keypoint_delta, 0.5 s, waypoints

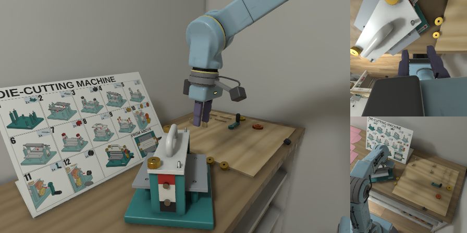R 51 164 454, -12 99 -1, 57 8 82, 35. Base. Camera 336, -1 32 95, 100 3 0

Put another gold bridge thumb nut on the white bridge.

R538530535523502491458495511 B500500500
